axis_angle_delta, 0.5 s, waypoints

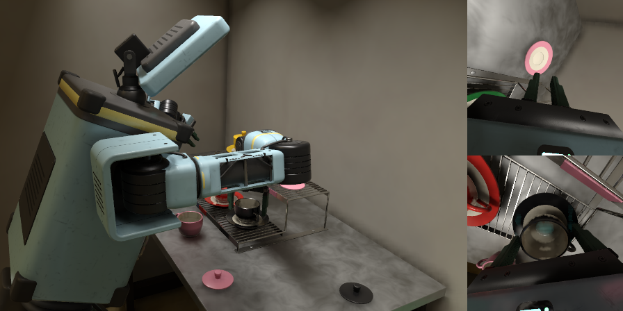R 463 26 87, 1 -1 -100, 63 -78 1, 102. L 500 531 167, 64 26 -72, 67 27 69, 23. Base. Camera -167 -974 666, 47 82 -32, 87 -49 3

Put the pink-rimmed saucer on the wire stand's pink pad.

right position: 0.0 -0.1 1.6
left position: 0.3 -0.2 -2.0; rotation: 0.34 -0.94 0.00 1.8
base: 0.0 0.0 0.0
